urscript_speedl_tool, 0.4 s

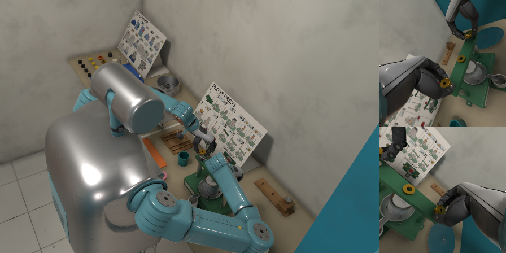R 261 1059 817, 0 100 0, 84 0 54, 22, tips 15 27 124, 23 64 125, 7 65 125. L 157 1045 975, 0 100 0, -100 0 3, 22, tips 15 -28 124, 24 -65 125, 6 -66 125. Base. Camera 1264, 7 68 73, 100 -10 0

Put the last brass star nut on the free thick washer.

speedl(in_tool([0.000, 0.000, 0.000, 0.00, 0.00, 0.00]), a=5) # right
rq_move(235) # right
set_thumb([0.000, 0.000, 0.000]) # right
set_index([0.000, 0.000, 0.000]) # right
set_middle([0.000, 0.000, 0.000]) # right
speedl(in_tool([0.001, -0.002, 0.009, 0.00, 0.00, 0.00]), a=5) # left
rq_move(235) # left
set_thumb([0.000, 0.000, 0.000]) # left
set_index([0.000, 0.000, 0.000]) # left
set_middle([0.000, 0.000, 0.000]) # left
set_base([0.000, 0.000, 0.000])
